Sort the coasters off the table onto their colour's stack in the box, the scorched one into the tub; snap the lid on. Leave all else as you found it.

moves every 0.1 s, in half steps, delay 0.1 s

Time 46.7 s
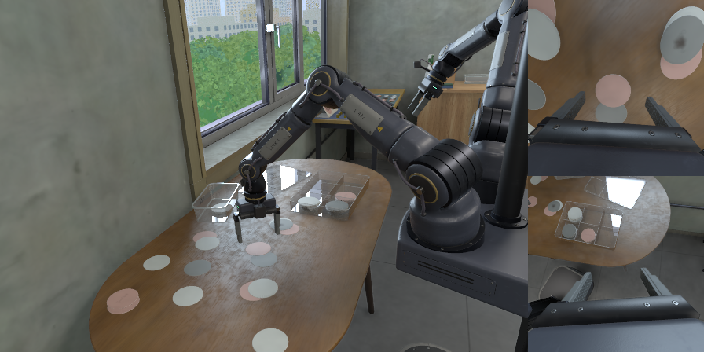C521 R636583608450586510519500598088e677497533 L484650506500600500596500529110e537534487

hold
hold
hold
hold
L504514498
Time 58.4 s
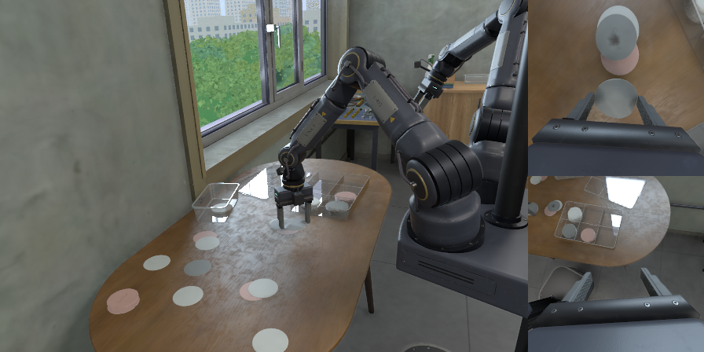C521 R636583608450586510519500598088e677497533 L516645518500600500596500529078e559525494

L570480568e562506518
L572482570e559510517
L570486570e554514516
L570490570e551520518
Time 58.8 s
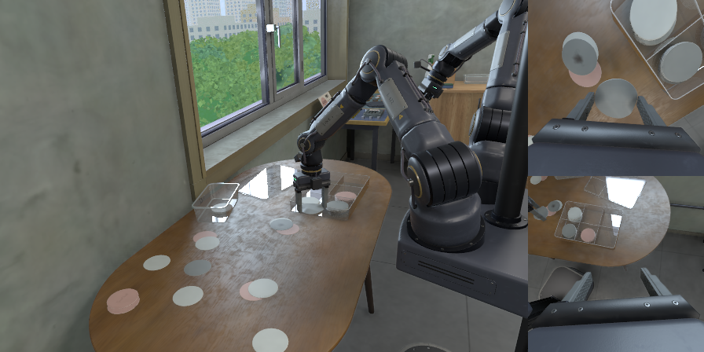C521 R636583608450586510519500598088e677497532 L532640535500600500596501529078e574526498

L574496573e549528519
L572502570e544534518
L566512564e536540520
L555524553e526544522
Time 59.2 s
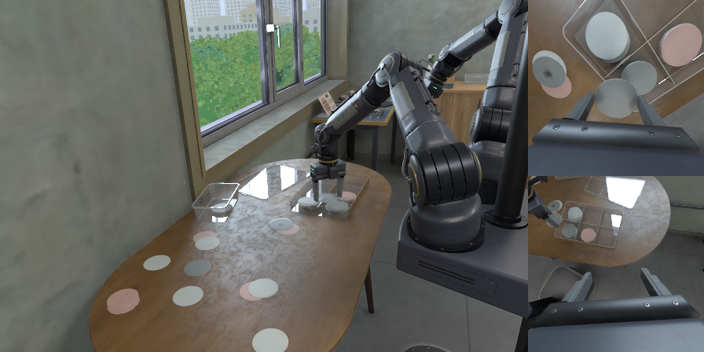C521 R636583608450586510519500598088e677497532 L548640551500600499596501529078e585532502

L533538532e512542519
L514546512e500538515
L503540501e496528510
L499526498502500499510e495520509
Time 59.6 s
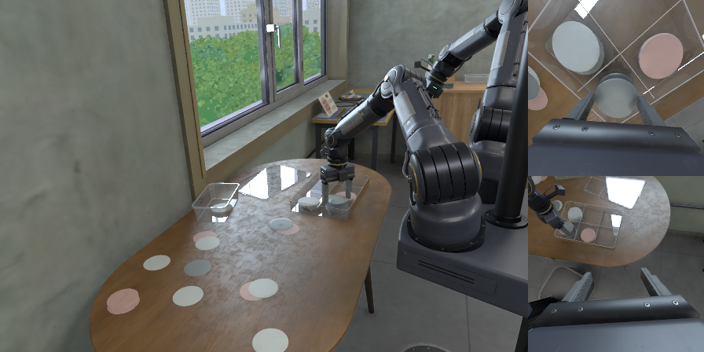C521 R636583608450586510519500598088e677497532 L556648559500600499596501529078e588541506

hold
L501502497
hold
hold
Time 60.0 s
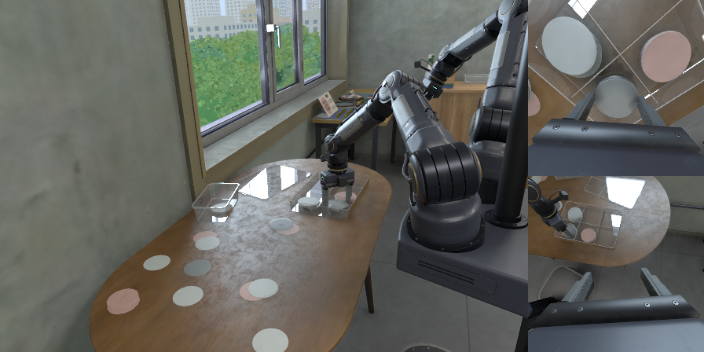C521 R636583608450586510519500598088e677497532 L556651559500600500596500529085e588543507

hold
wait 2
L499482498
L498464496
L493452488
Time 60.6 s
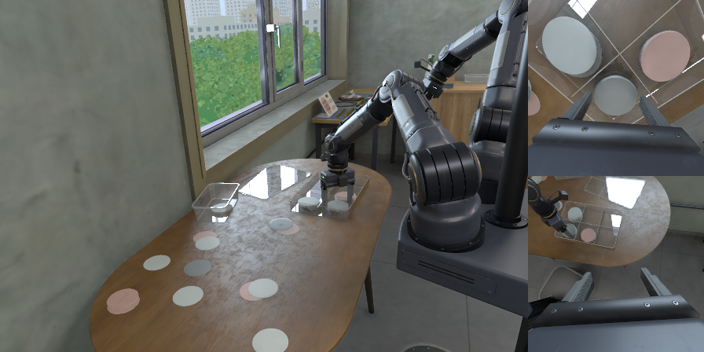C521 R636583608450586510519500598088e677497532 L556650559500600500596500529088e588542506

L485448474500500500522
L467458447
L451476423
L442492414e469460478
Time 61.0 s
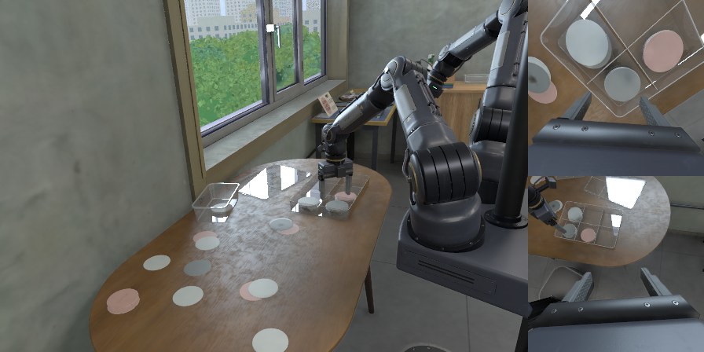C521 R636583608449586510519500598088e677497532 L552640553500600500596500529088e587533502

L440498408e465464478
L440502408e457470479
L440504408
L440506408
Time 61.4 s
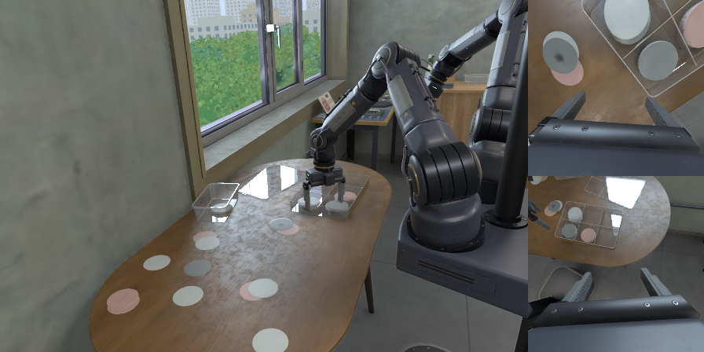C521 R636583608449586510519500598088e677497533 L539640534500600500596500529110e578524497

L440506408
L440506408
L440508408e441488473
L440508408
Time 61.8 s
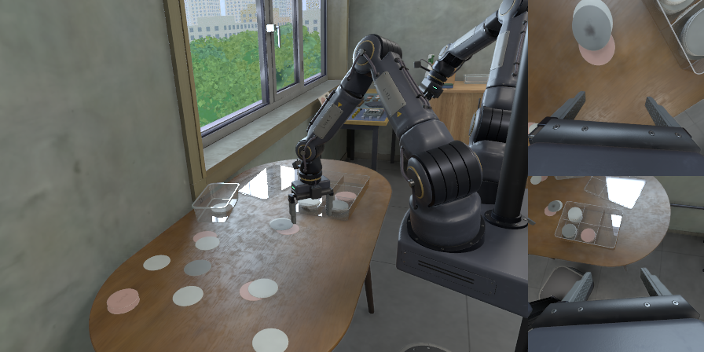C521 R636583608450586510519500598088e677497533 L526641514500600500596500529110e564518490

L440508408
L440508408
L440508408500500500484
L441508410
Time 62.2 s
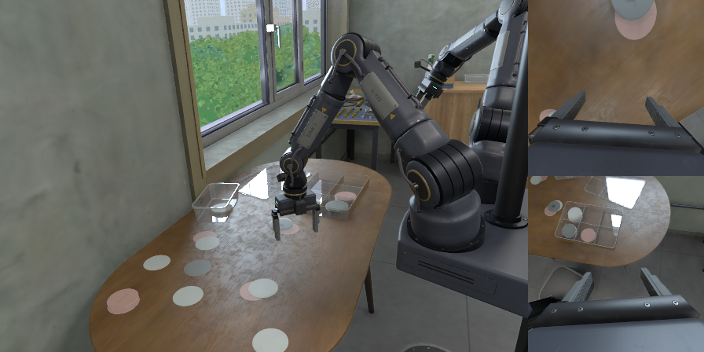C521 R636583608449586510519500598088e677497533 L512643494500600500596500529110e549517482

L441508410e441506457
L441510410
L442510412
L445512415
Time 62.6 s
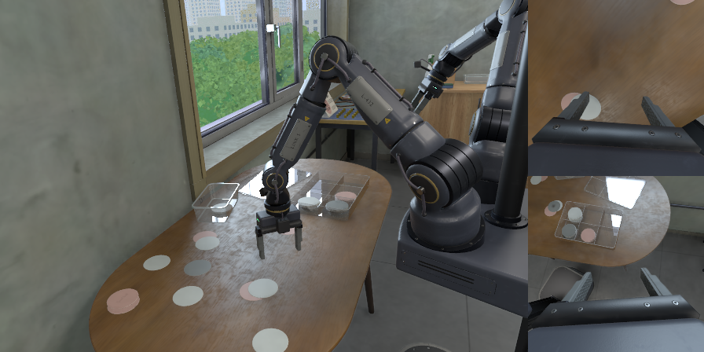C521 R636583608449586510519500598088e677497533 L499645474501600500596499529094e535517471

L447518420
L464524444
L480526467
L492516486
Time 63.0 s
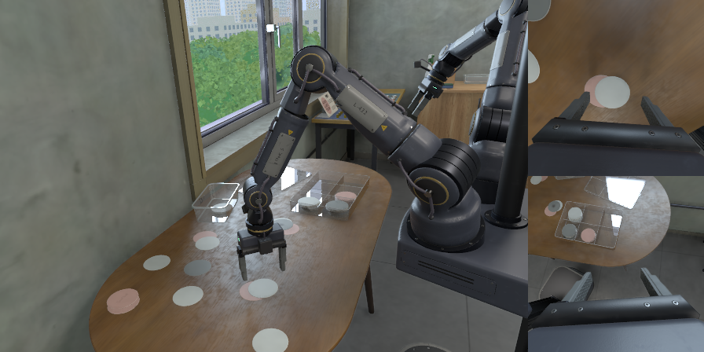C521 R636583608450586510519500598088e677497533 L488650458501600500596499529094e524521461

hold
hold
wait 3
L503500501
hold
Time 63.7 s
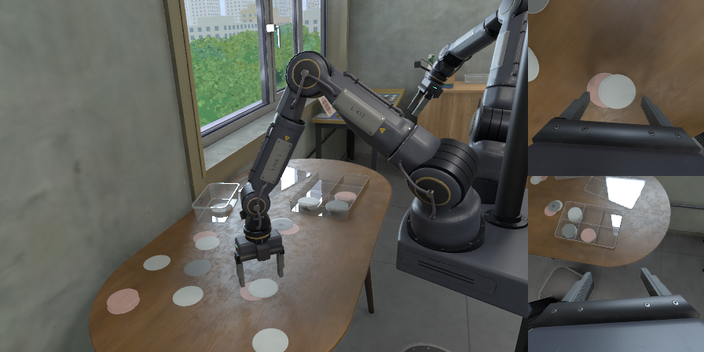C521 R636583608450586510519500598088e677497533 L487652457500600500596500529094e522523460

hold
hold
L504512498
L504524500
